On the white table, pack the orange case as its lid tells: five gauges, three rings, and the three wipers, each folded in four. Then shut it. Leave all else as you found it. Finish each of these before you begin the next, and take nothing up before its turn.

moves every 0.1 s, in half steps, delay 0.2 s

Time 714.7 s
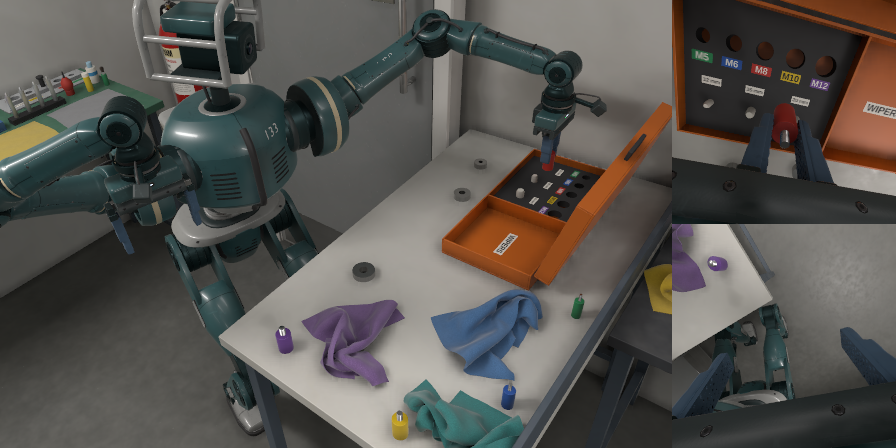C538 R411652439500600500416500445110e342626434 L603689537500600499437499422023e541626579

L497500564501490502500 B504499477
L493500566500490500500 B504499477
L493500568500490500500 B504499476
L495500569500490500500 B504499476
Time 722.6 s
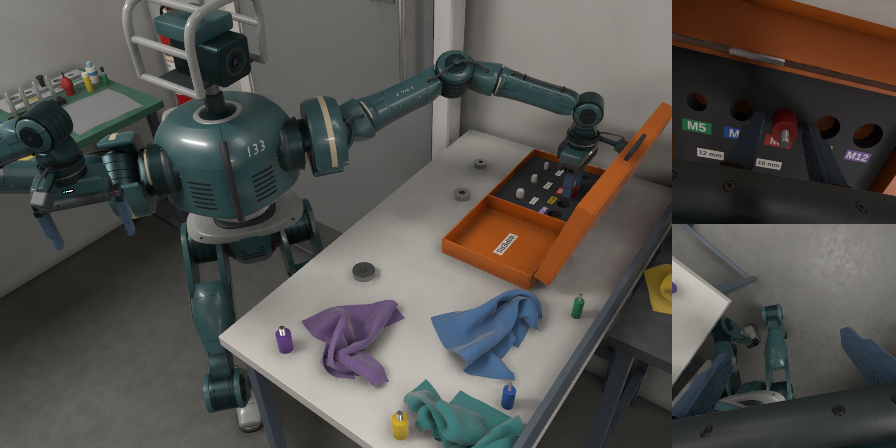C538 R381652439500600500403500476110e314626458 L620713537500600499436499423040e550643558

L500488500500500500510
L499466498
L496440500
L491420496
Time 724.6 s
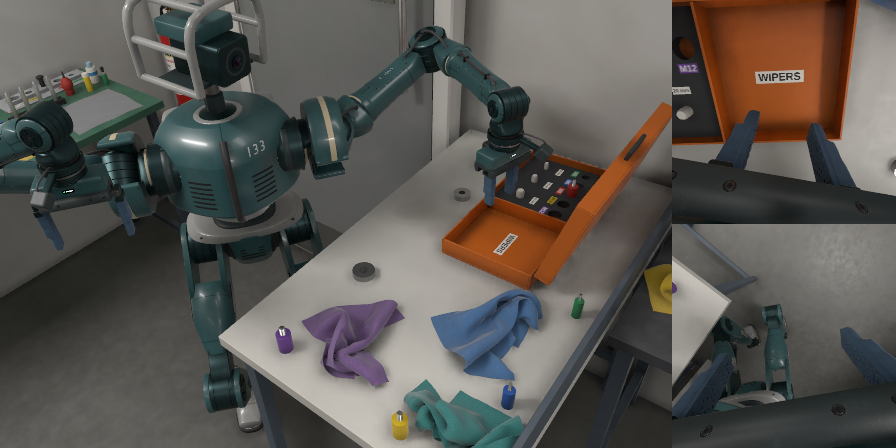C538 R381652439500600500403500476110e314626458 L566689501501600500418500443050e539632571

L421494446499512503500e535526460
L420496449501512502500e540536450
L419498449500514500500e545548438
L416500449500516500500e553578419
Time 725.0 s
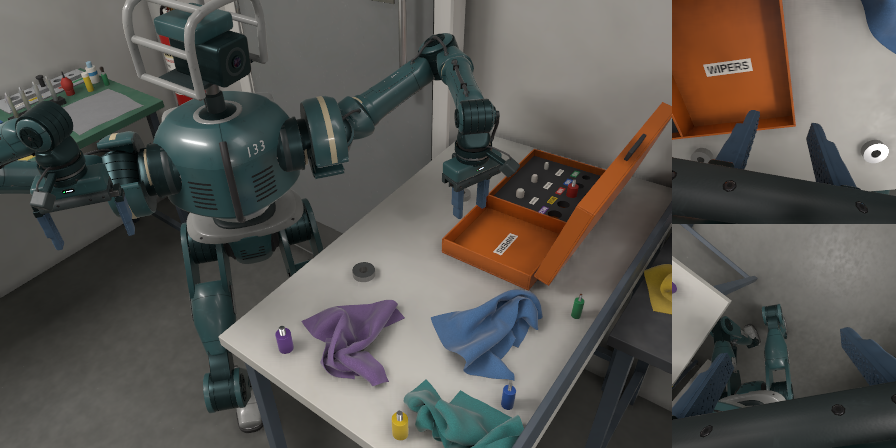C538 R381652439500600500403500476110e314626458 L548687489500600500413500451050e545635564

L423504454498514501500e552614397
L440506463499512503500e532622394
L448502469499510503500e516592402
L448504469500510500500e506550414
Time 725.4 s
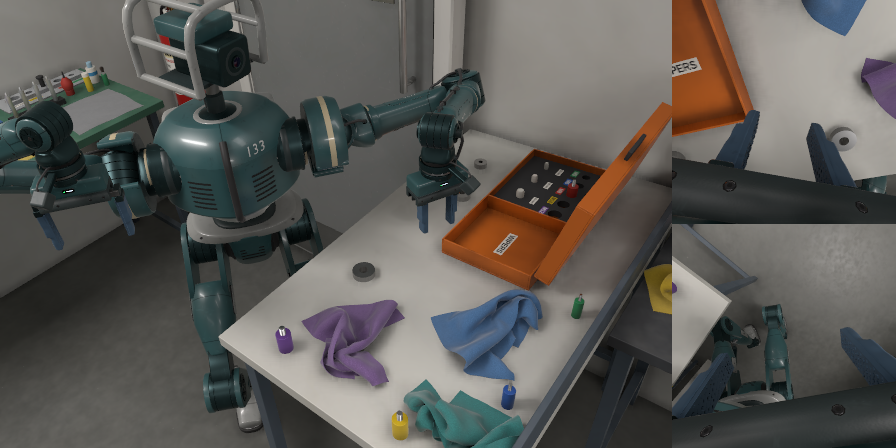C538 R381652439500600500403500476110e314626458 L531687478501600500408501460050e556653546

L437504462500512500500e502520414
L425504457500514500500e496508403
L419504454500516500500e487502395
L416504453500516500500e480496396
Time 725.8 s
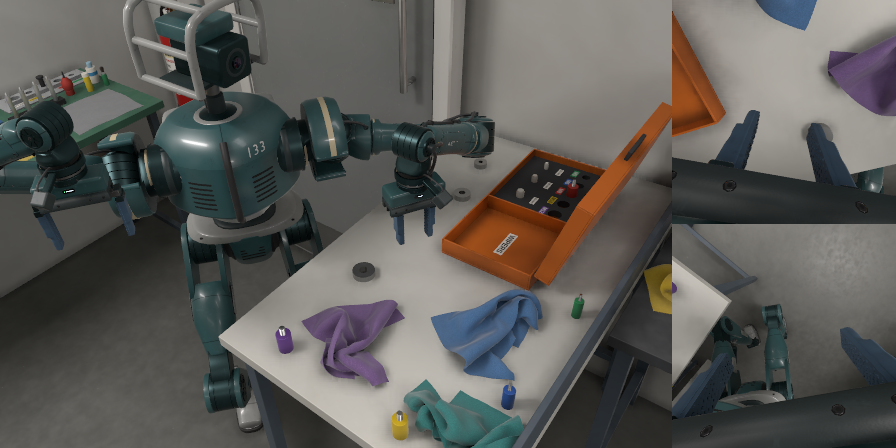C538 R381652440500600500403500476110e314626458 L519688471500600500405500468050e558666526

L416504453499516503500e474484405
L416506453499516503500e472470415
L418506452498516501500e467460417
Re498502501 L418504452498516501500e460454421
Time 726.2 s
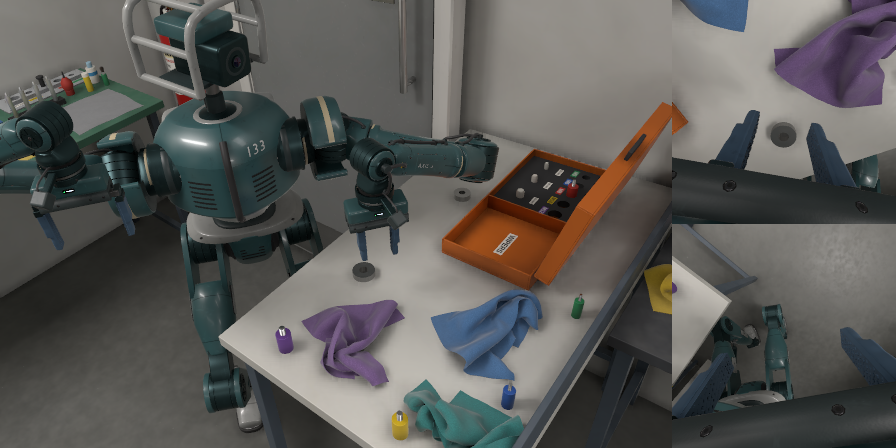C538 R381652439500600500403500476110e314625458 L500689461501600500402501480050e554665503

L415504451499518503500e457448428
L415504451501516502500e447454427
L417504450500516500500e440472426
L418504452498516501500e436486431
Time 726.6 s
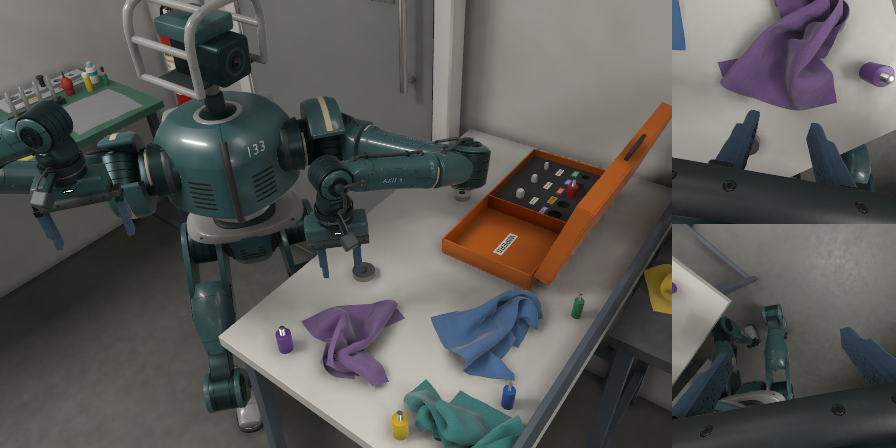C538 R381652439500600500403500476110e314626458 L482690450500600500400500492050e545655485

L418504452498516501500
L418506452498516501500
L434504464499514503500
L458502475499508503500
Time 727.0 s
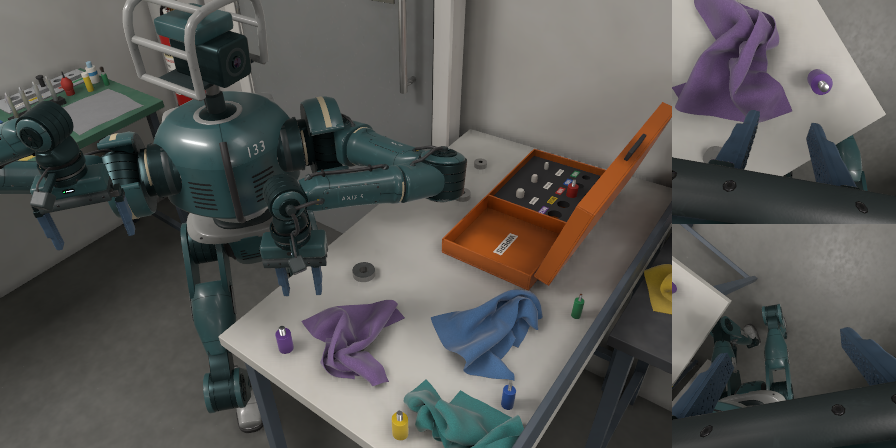C538 R381652439500600500403500476110e314626458 L464691439501600500400501504050e531650469

L479500487498504501500
hold
L500500500
hold
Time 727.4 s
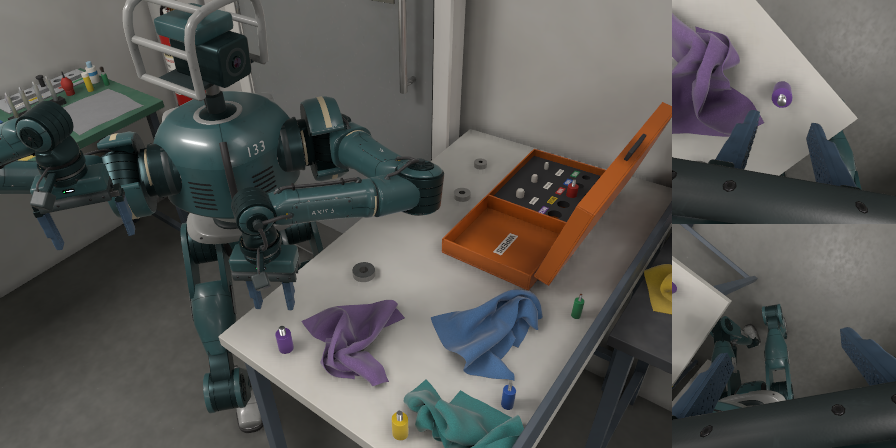C538 R381652439500600500403500476110e314626458 L453691433500600500401500512050e521651462

hold
L502512499
L503526501
L504540500
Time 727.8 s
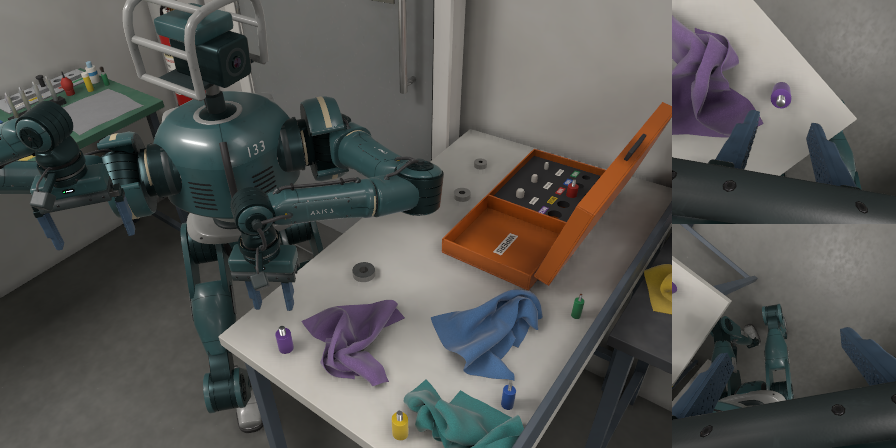C538 R381652439500600500403500476110e314626458 L453691433500600499401500512050e521651462

L506550499
L504552500
L504552500
L502552499501500502500
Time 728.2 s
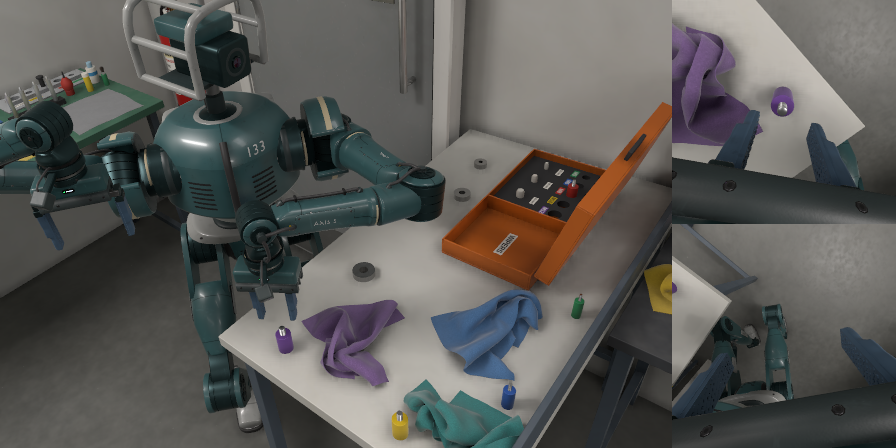C538 R381652439500600500403500476110e314626458 L454699433500600499401500512050e523655463

L500552500
L500540500
L500526500
L500512500
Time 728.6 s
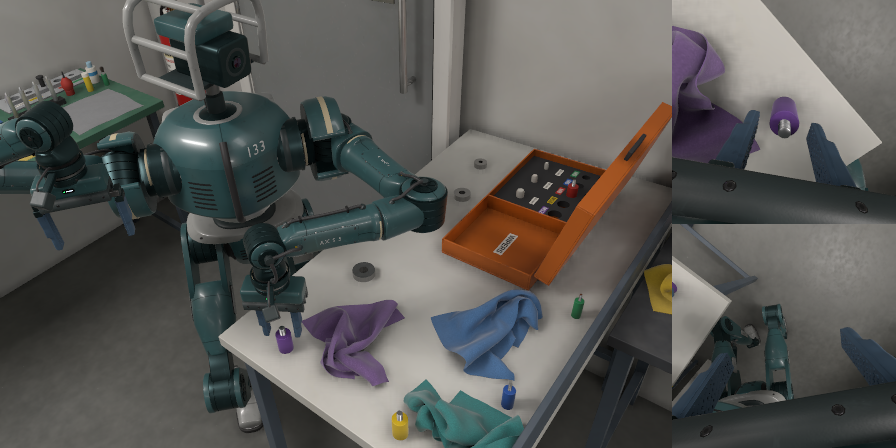C538 R381652439500600500403500476110e314626458 L455711433500600500401500512050e524662463

L500504500
hold
hold
L500500500502500499468
hold
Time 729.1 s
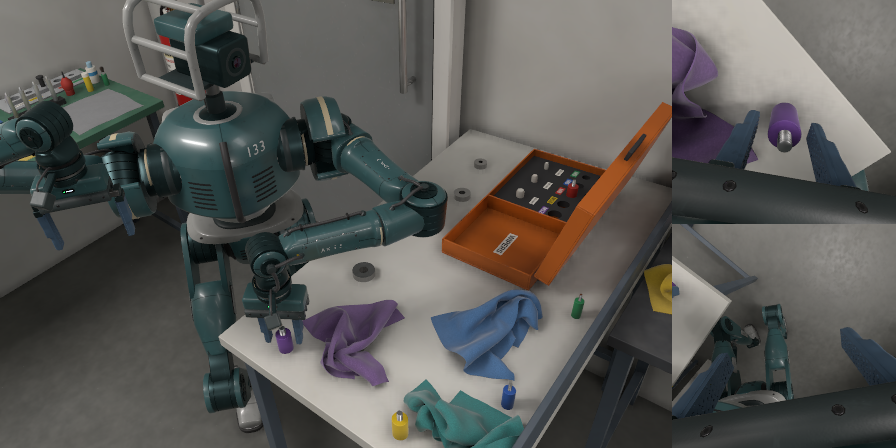C538 R381652439500600500403500476110e314626458 L455715433500600500401500512050e524663463

L500500500500500500500
hold
hold
hold
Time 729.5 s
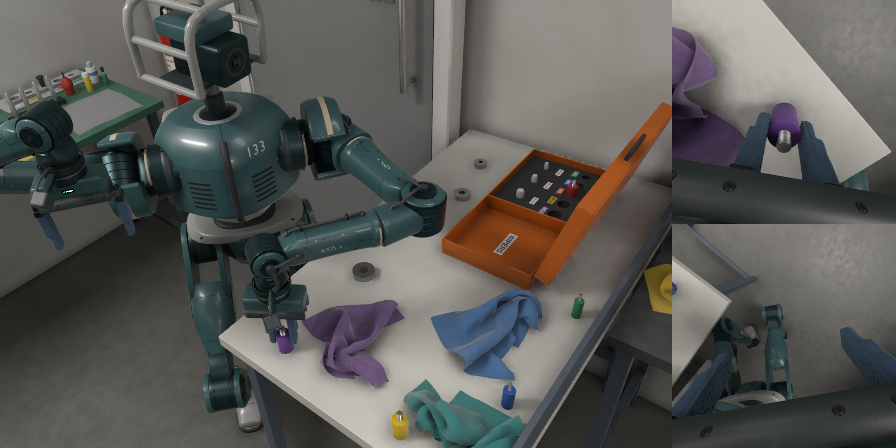C538 R381652439500600500403500476110e314626458 L455715433500600500401500512029e523663463

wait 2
L500474500e499478498
L500448500
L500422500
L504410502
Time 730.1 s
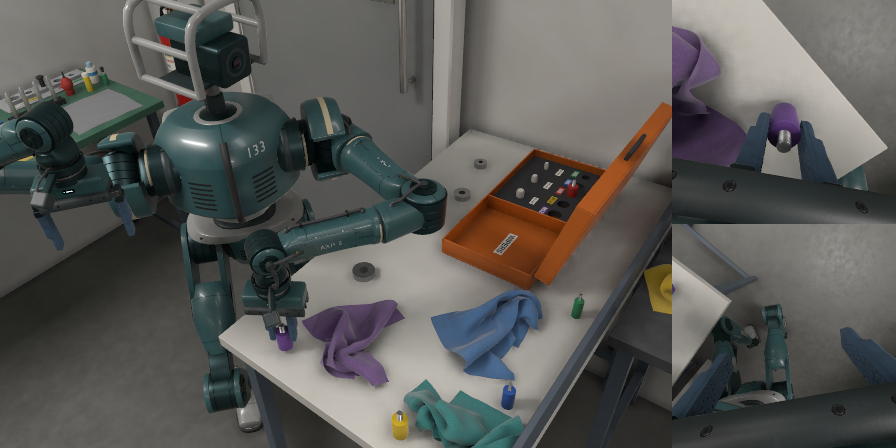C538 R381652439500600500403500476110e314626458 L455711433500600500401500512029e524662463

L520414512500496500500
L543428524500492500500
L566456536500488500500
L580482544500486500500
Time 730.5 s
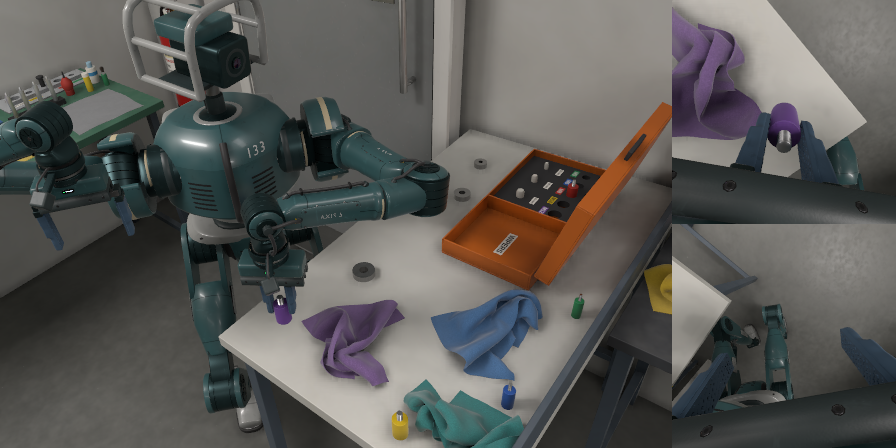C538 R381652439500600500403500476110e314626458 L458693435500600500400500510029e524653464

L584494547502486499500
L587496548502486499500e566500575
L584496547502486499500
L584496547500484500500
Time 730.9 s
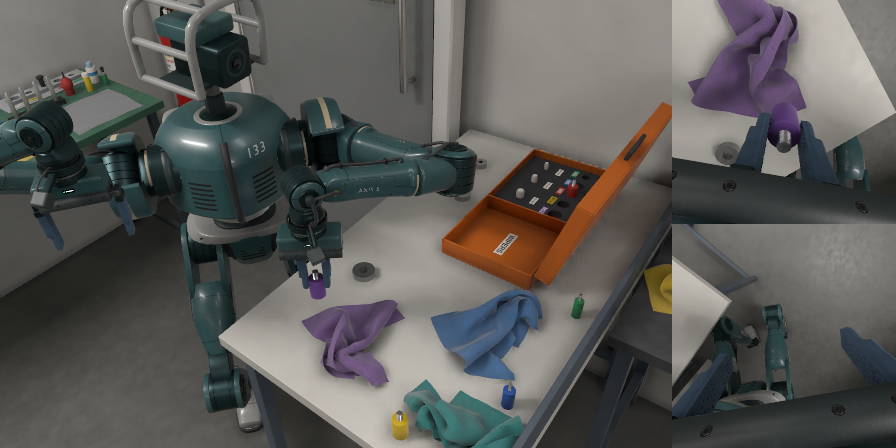C538 R381652439500600500403500476110e314626458 L475689445500600500400500499029e538652477

L586498546500484500500
L587496548502486499500
L585496549502486499500
L584496547500486500500
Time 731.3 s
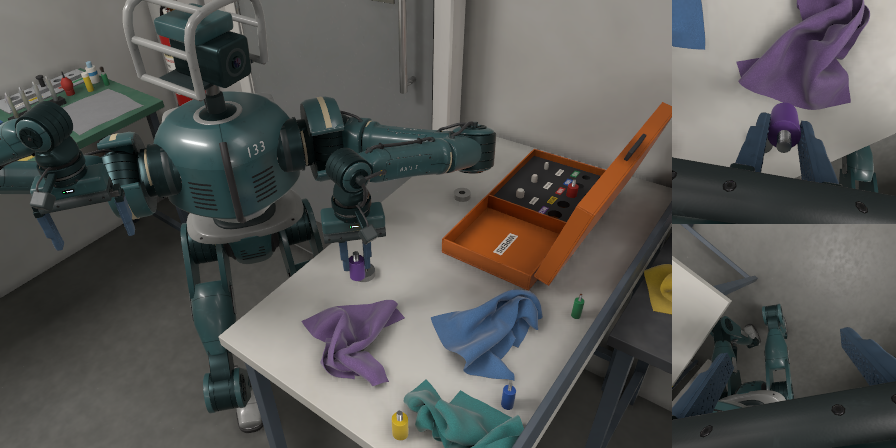C538 R381652439500600500403500476110e314626458 L494688455499600500401499488029e551653496

L587496548502486499500
L586496546502486499500
L584496547500484500500
L587496548499484498500
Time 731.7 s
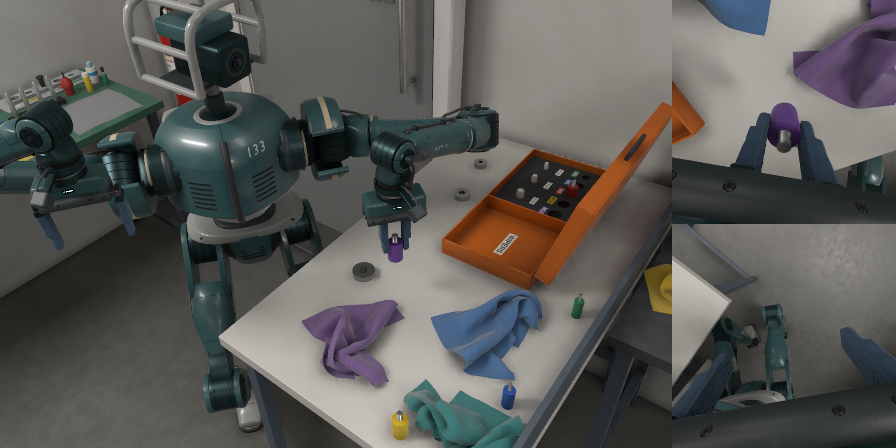C538 R381652439500600500403500476110e314626458 L513687465499600500403499477029e557656519

L586496546501486497500
L584498547502486499500
L583500550500484500500
L583500550500482500500
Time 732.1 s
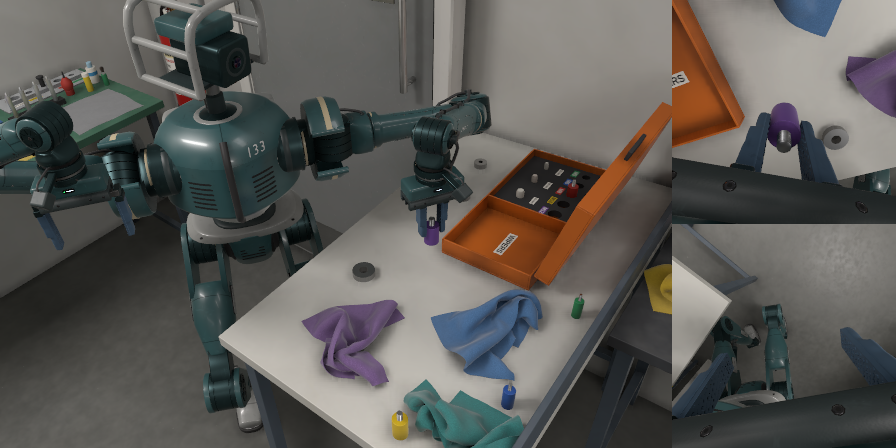C538 R381652439500600500403500476110e314626458 L532687476500600500406500466029e557658540

Re500498500 L583502550501482497500e480510562
L581504551501482497500
Re498500501 L581504553500482500500e476496555
L582504555500482500500e474480551
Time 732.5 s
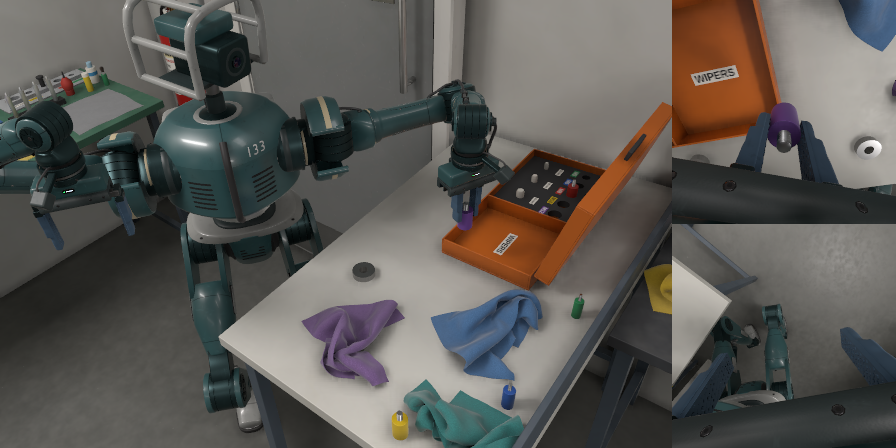C538 R381652439500600500403500476110e314626458 L550687487500600500411500454029e553659556

L582502552500482500500e474468544
L581504551502482499500e477460536
L581504553501482497500e477456529
L581502553499482498500e483466519
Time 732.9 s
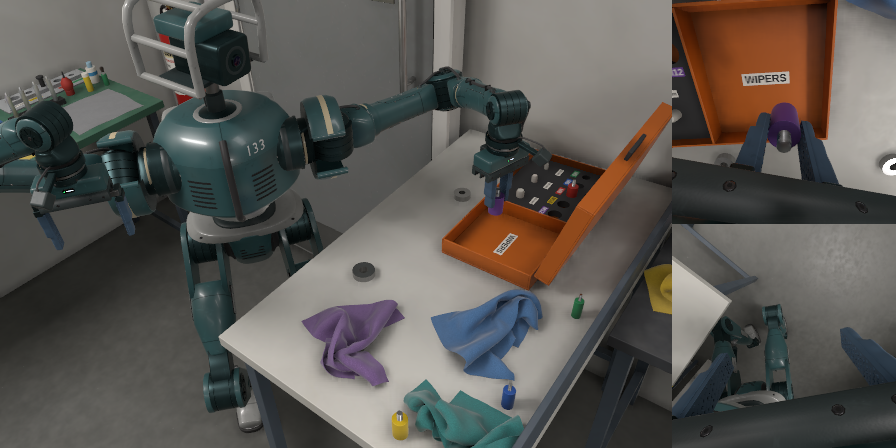C538 R381652439500600500403500476110e314625458 L568688499499600500418499442029e548656567

L582502552499482498500e492486509
L581504551500482500500
L581504551500482500500
L579510547502482499500
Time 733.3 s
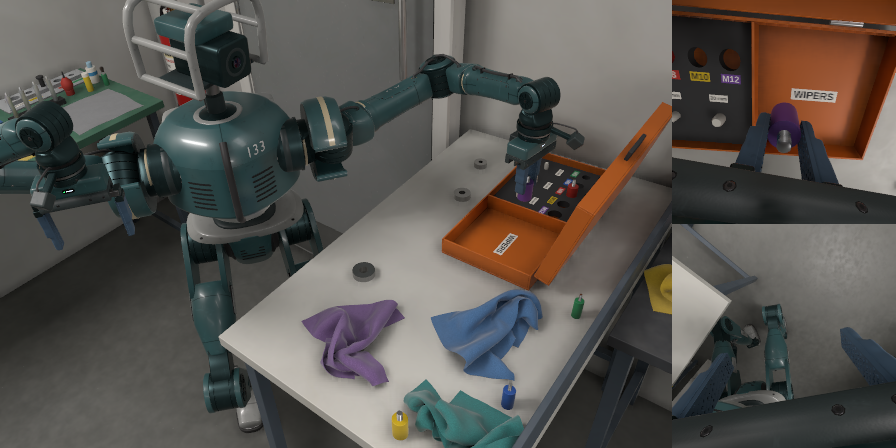C538 R381652439500600500403500476110e314626458 L586689511500600500427499432029e544649571

L569536532502486499500
L552562514501492497500
L531560498501496497500
L515542494
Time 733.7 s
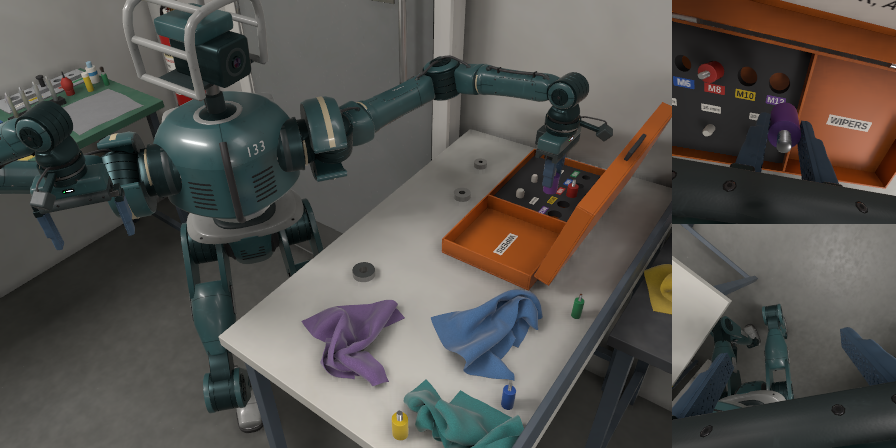C538 R381652439500600500403500476110e314626458 L602694519499600500436499424029e546649569

L503522494
hold
hold
hold
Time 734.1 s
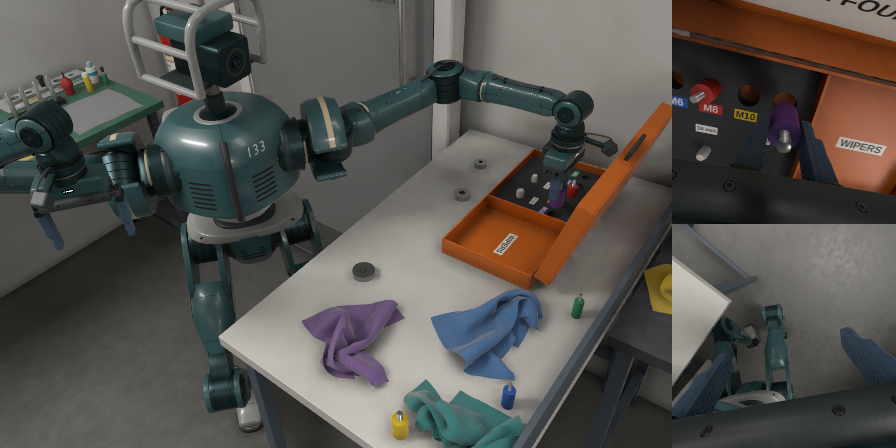C538 R381652439500600500403500476110e314626458 L605702519500600500436500423029e547650567

L500500500
L500504500
L500508500
L500510500
L500510500
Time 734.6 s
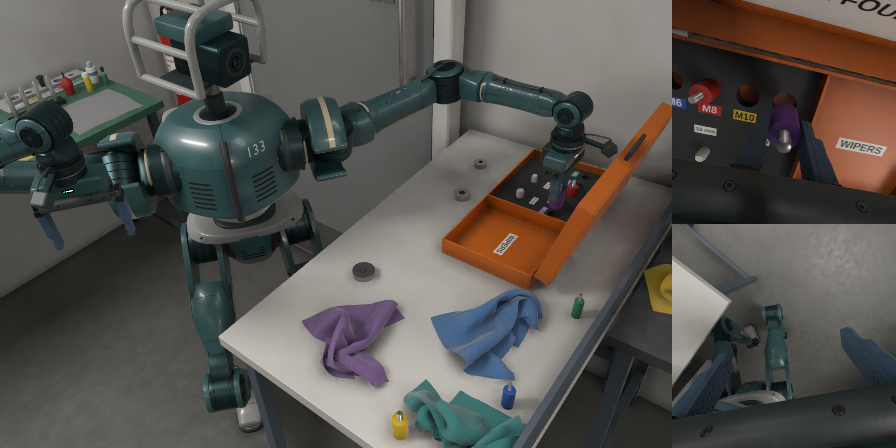C538 R381652439500600500403500476110e314626458 L605703519500600500436500423029e547650567

L500510500
L502512499
L502512499498500501500
L500510500
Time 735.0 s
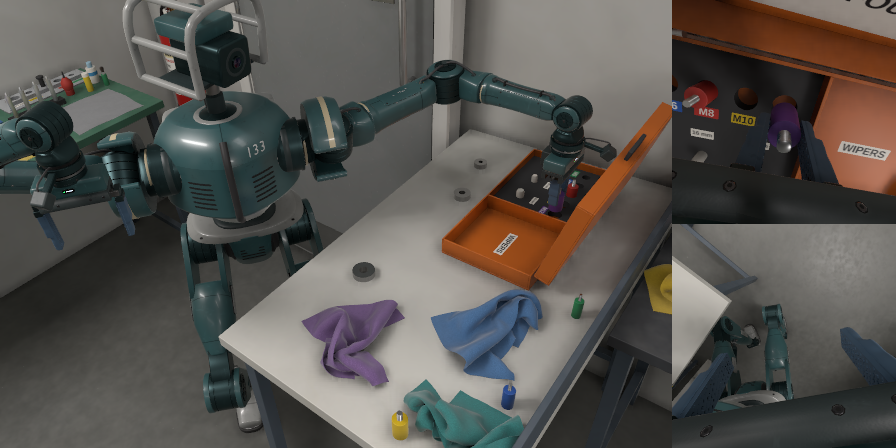C538 R381652439500600500403500476110e314626458 L605705519500600500436500423029e547651567

L500510500
L500510500
L500510500
L500510500
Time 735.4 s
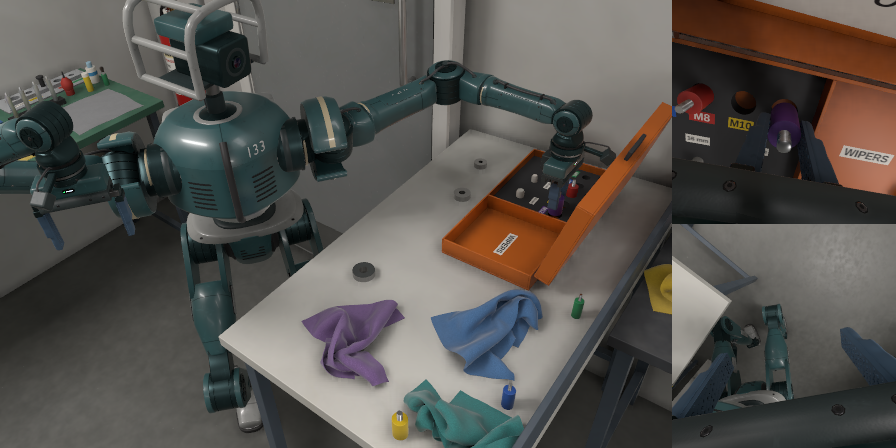C538 R381652439500600500403500476110e314626458 L606708519500600499436499423029e547651566

L500510500
L500510500
L500512500
L500512500
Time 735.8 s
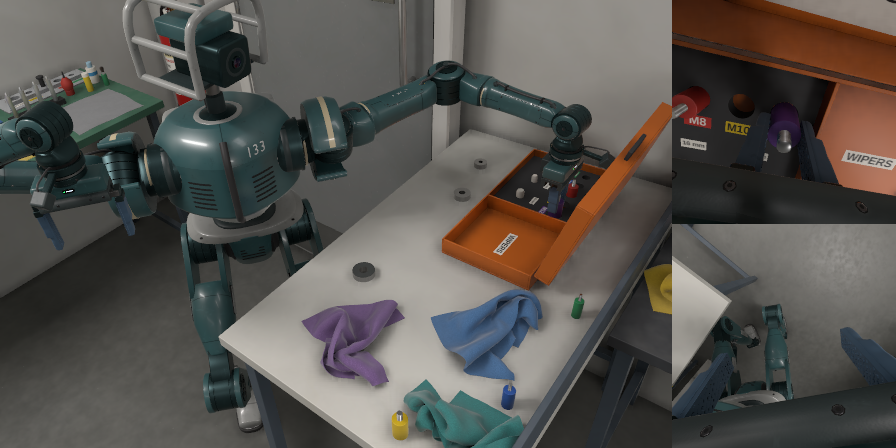C538 R381652439500600500403500476110e314626458 L606710519500600499436499423029e547651566

L500510500
L500510500
L498510501
L498508501
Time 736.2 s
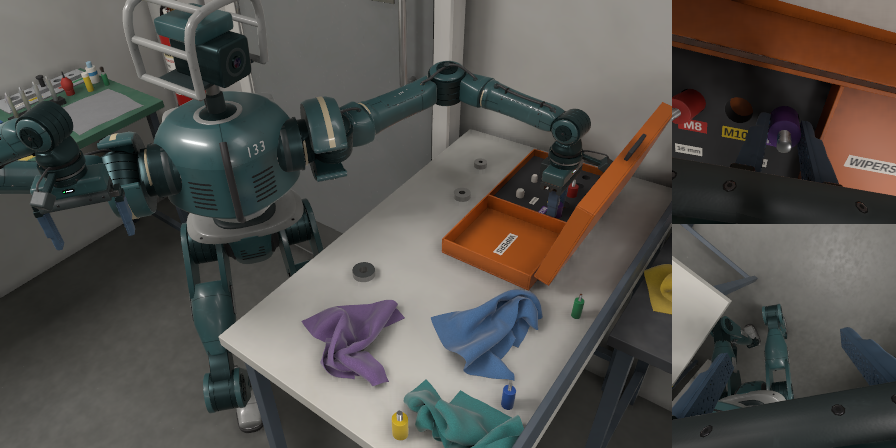C538 R381652439500600500403500476110e314626458 L606713519500600499436499423029e547651566

L500508500501500502500
L500500500501500502500
hold
hold
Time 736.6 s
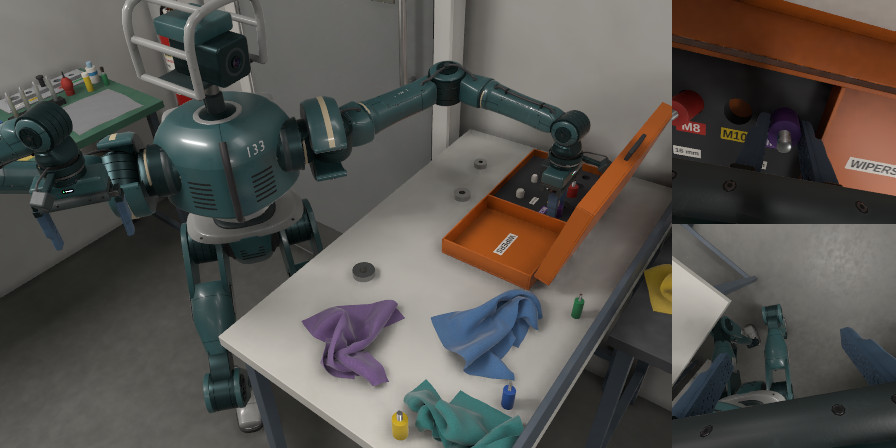C538 R381652439500600500403500476110e314626458 L606714519500600500436500423029e548651566

hold
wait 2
L498500501500500500515
hold
L500500500
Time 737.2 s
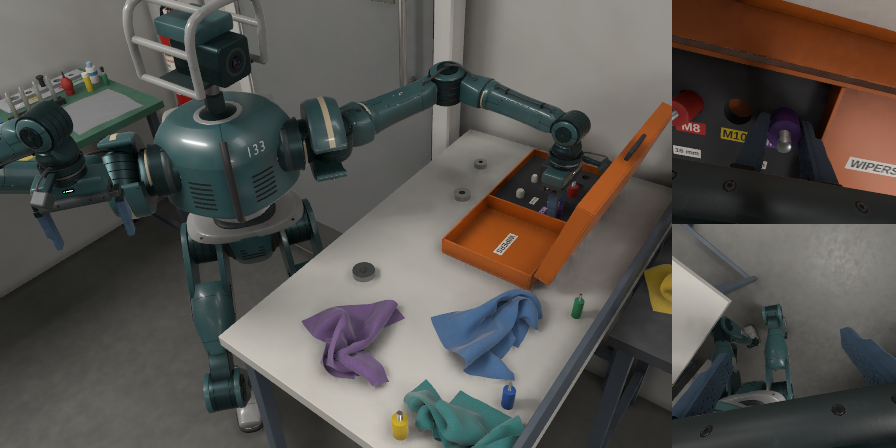C538 R381652439500600500403500476110e314626458 L606714519500600500436500423029e548651566

hold
hold
hold
L498474501
L498448501500500500503
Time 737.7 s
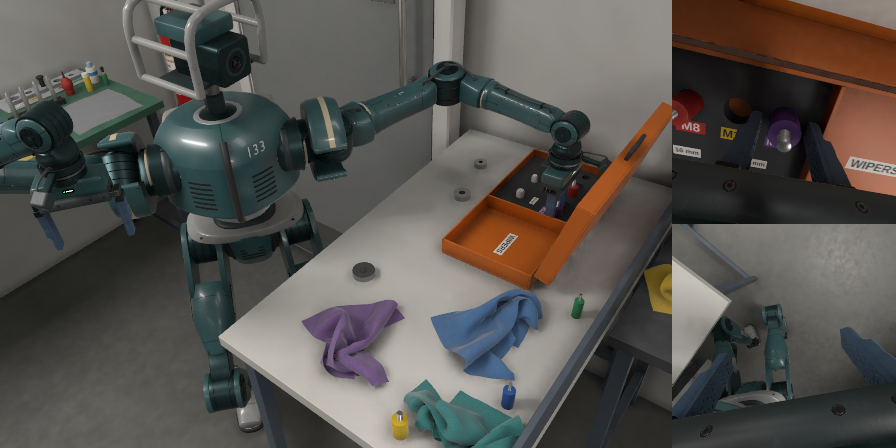C538 R381652439500600500403500476110e314626458 L605714519500600500436500423044e547651566

L496424500
L490412494
L472422475500506500500
L456444454499512498500
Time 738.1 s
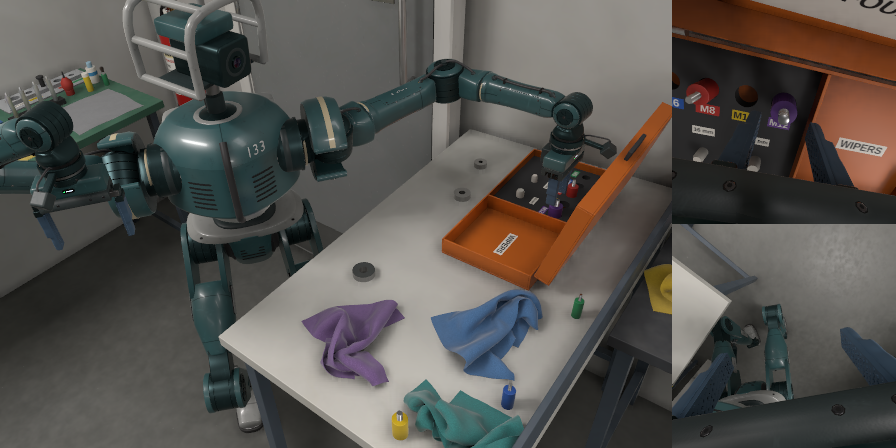C538 R381652439500600500403500476110e314626458 L605701519500600499437500423047e547650567

L443468436499514498500
L436486428497514499500
L435494426496516498500
L434494427496516498500
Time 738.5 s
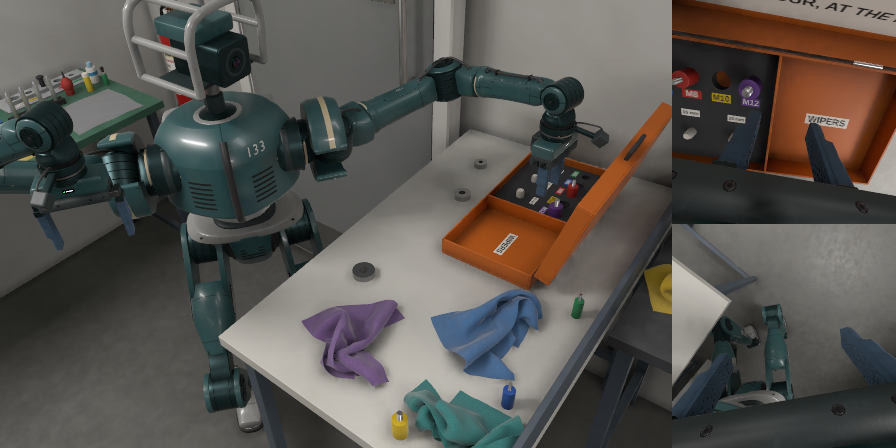C538 R381652439500600500403500476110e314626458 L594690508501600499430500428047e547649566

L433494425497516499500
L435494426497514499500
L435496426496514498500
L435496426496516498500
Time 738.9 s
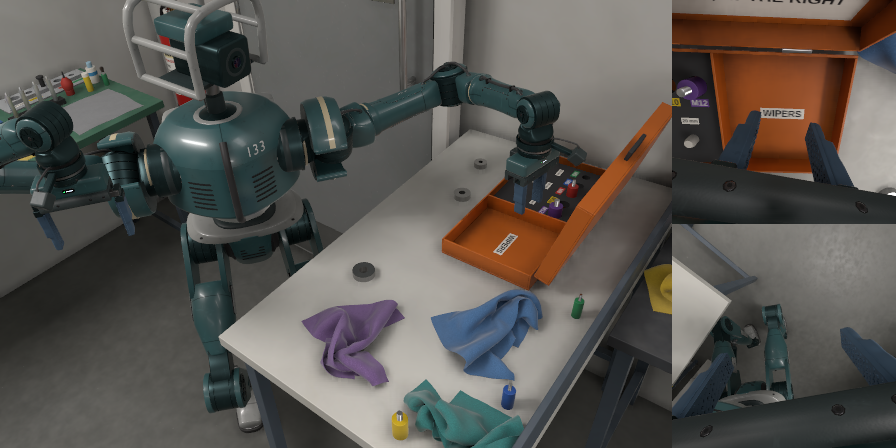C538 R381652439500600500403500476110e314626458 L580689491503600496422500437047e550650562

L435494426497516499500
L435494426497516499500
L434494425495516498500
L437496425496514498500
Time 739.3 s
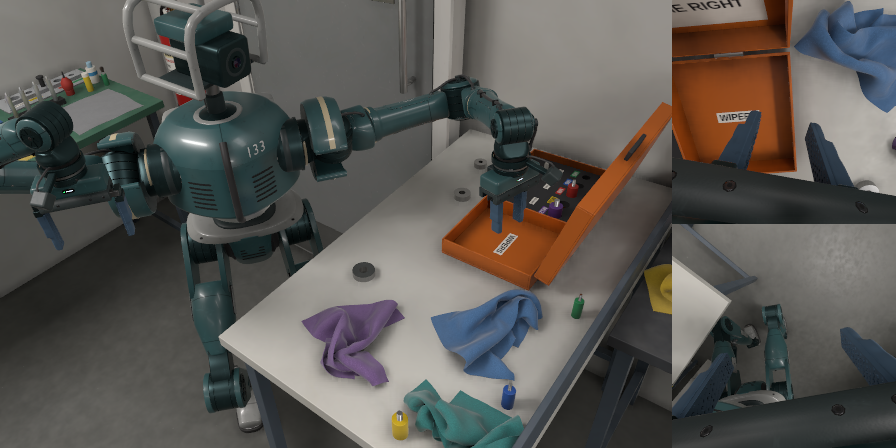C538 R381652439500600500403500476110e314626458 L566687475504600494415500447047e554654552

L440500422497514499500
L442502418497512499500e509522410
L445504419497510499500
L447504418497510499500
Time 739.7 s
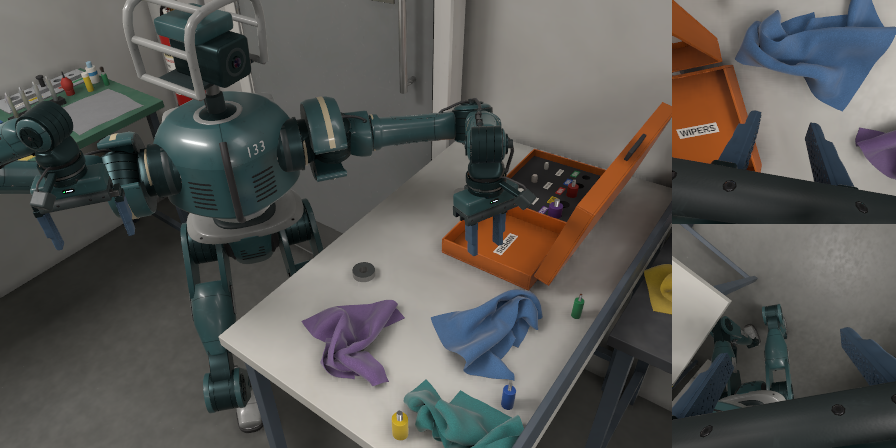C538 R381652439500600500403500476110e314626458 L552687458504600491410500456047e558661534

L446508416498512501500
L447506418498512501500e484504415
L447506418497510499500e480492420
L446504416497510499500e475482420
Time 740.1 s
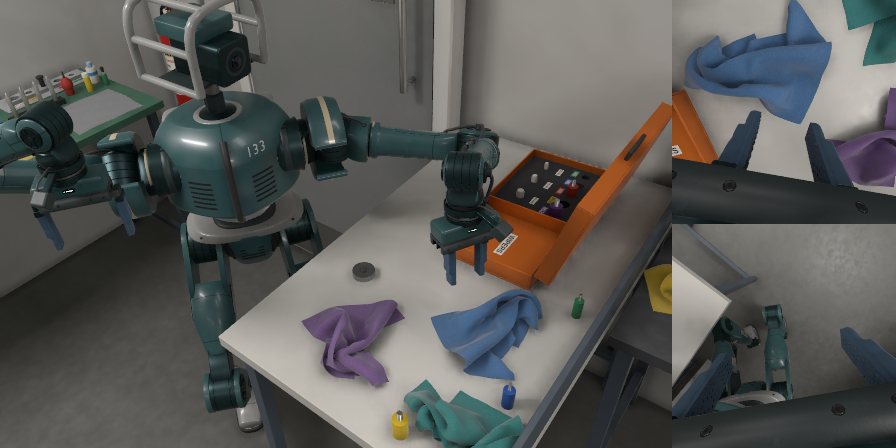C538 R381652439500600500403500476110e314626458 L540688440504599490407500464047e557665514

L447506418497512499500e471488424
L447506418497512499500e464492419
L447506418497510499500
L445504419497510499500
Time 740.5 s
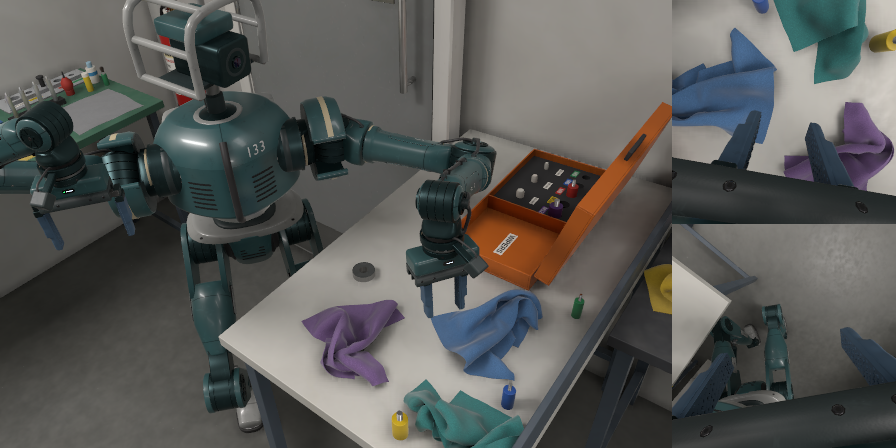C538 R381652439500600500403500476110e314626458 L528689422504599488404500472047e551662496

L445504419497510499500
L447506418497510499500
L446506416497512499500
L449506421497512499500
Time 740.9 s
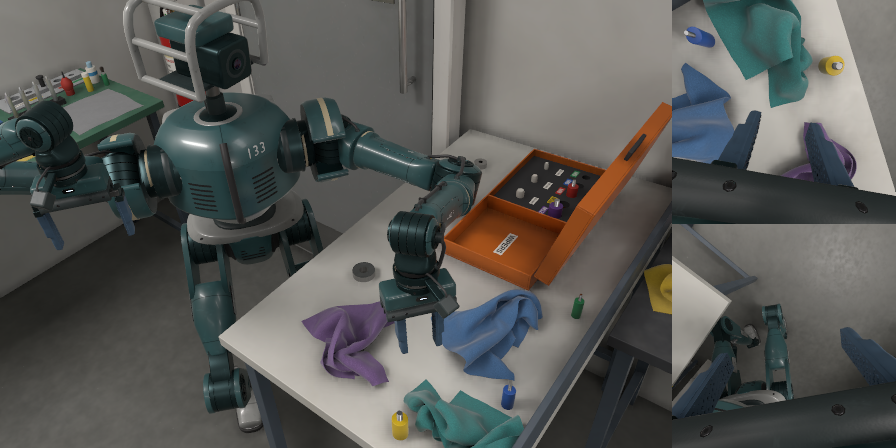C538 R381652439500600500403500476110e314626458 L516690403503599487402500479047e541661479

L461504439498508501500
L476502461498504501500
L488500479
L496500493
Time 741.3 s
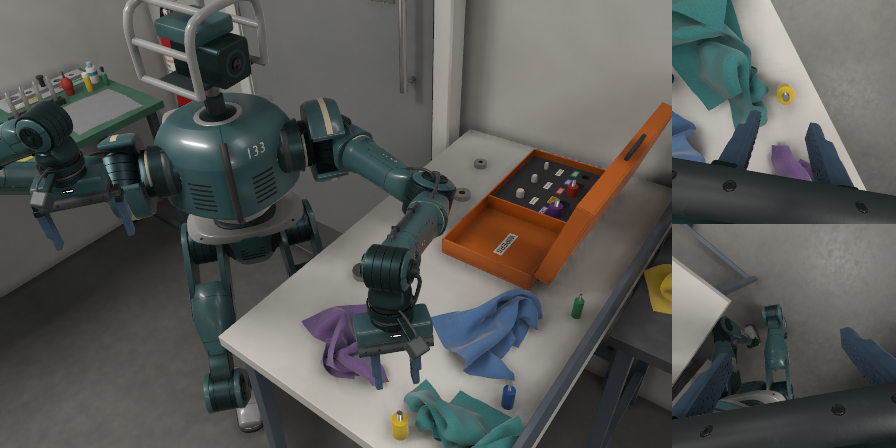C538 R381652439500600500403500476110e314626458 L506691388502599486401500486047e527659466

hold
hold
L502514499500500500493
L503530498
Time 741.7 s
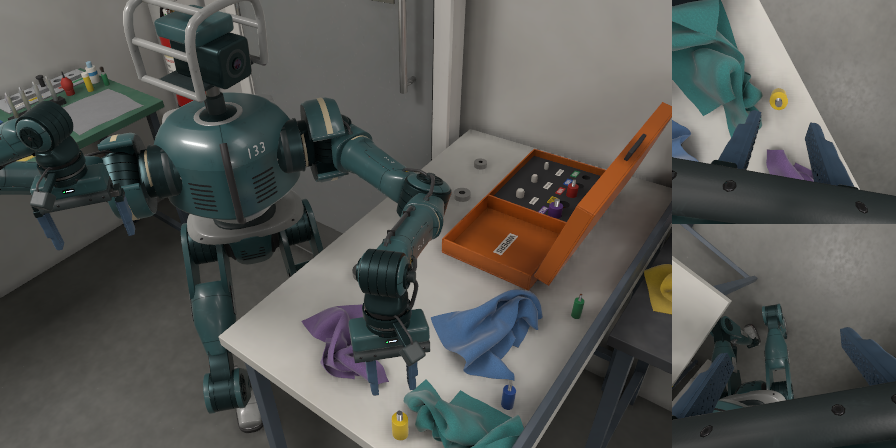C538 R381652439500600500403500476110e314626458 L505691387502599486401500486047e524659464

L507542496499502498500
L507548496
L507552496
L505554497e505518504
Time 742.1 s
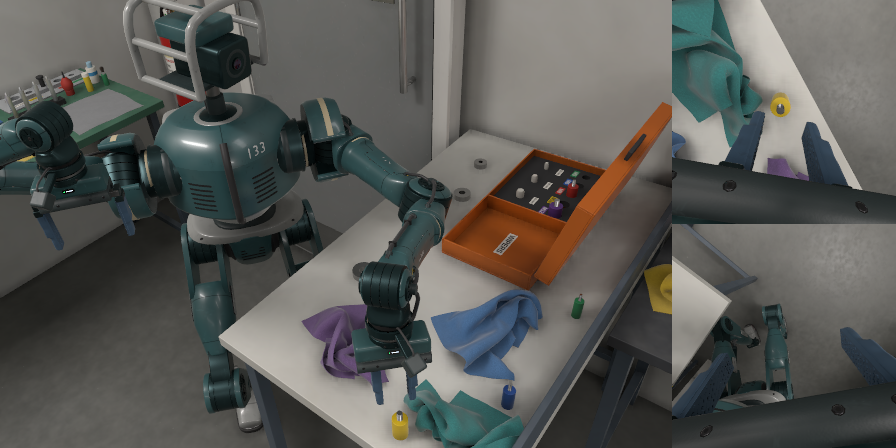C538 R381652439500600500403500476110e314626458 L506698386502599485401501487040e525662464

L503554498
L500552500
L500540500
L500526500
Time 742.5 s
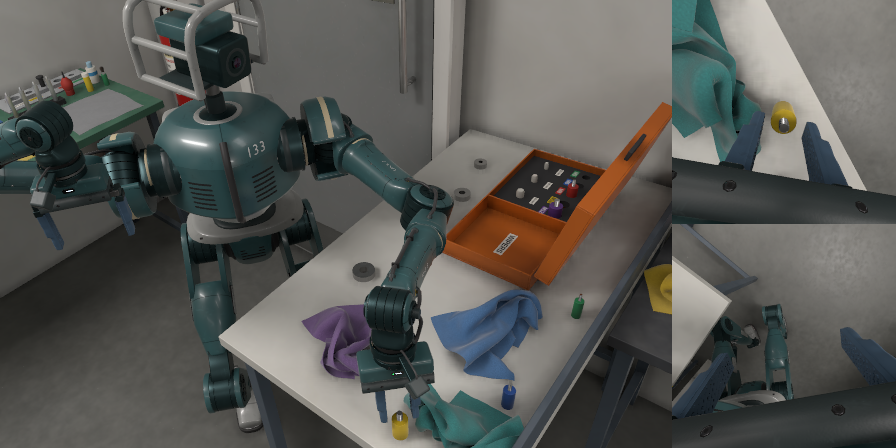C538 R381652439500600500403500476110e314626458 L507711386502599485401501487040e526668465

L500512500
hold
hold
L500500500498500501475
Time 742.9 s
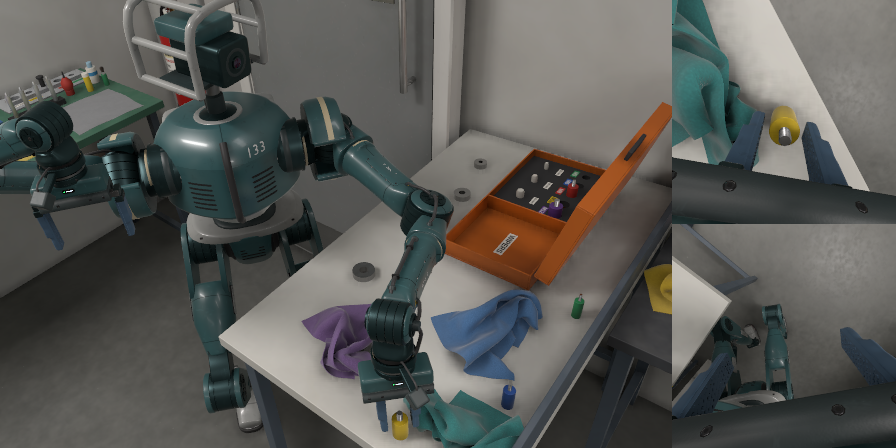C538 R381652439500600500403500476110e314626458 L507715386503599485401501487040e526670466

hold
L500500500
hold
hold
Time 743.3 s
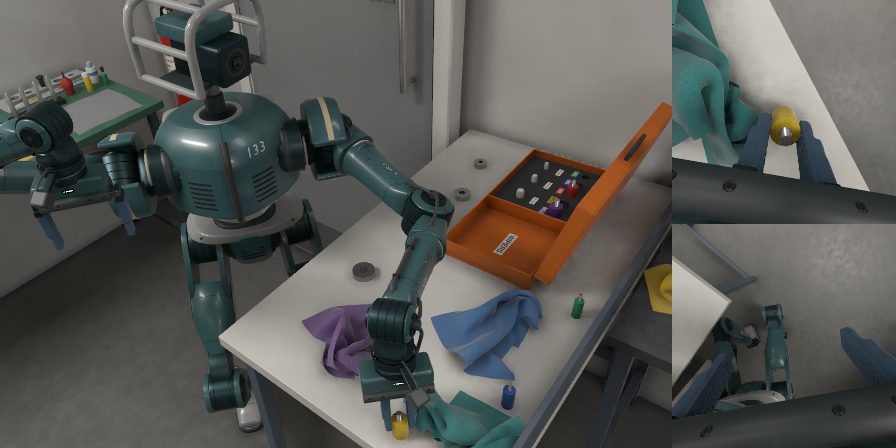C538 R381652439500600500403500476110e314626458 L507715386502599484401500487026e526670466

hold
L500472500
L500444500
L500420500
L502408503502498499500
